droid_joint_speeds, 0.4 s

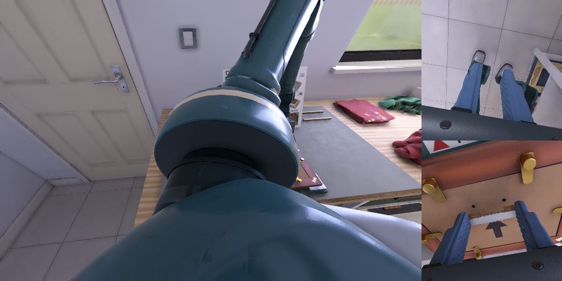R joints 24 137 -126 109 -17 39 -27, -136 -501 898, -10 33 -94, -96 -28 0, 53. L joints 89 51 -97 118 -94 84 82, 393 189 920, 0 1 -100, 24 -97 -1, 23. Torso joints 394. Base. Head -79 45. Camera 45 -81 1324, 13 -70 -70, -98 -18 0

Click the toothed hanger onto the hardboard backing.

[0.01, -0.02, 0.00, -0.01, 0.00, -0.01, 0.01, 0.61, 0.00, -0.01, 0.00, 0.00, 0.00, 0.00, 0.00, 0.79, 0.000, 0.000, 0.000, 0.000, 0.00, 0.00]
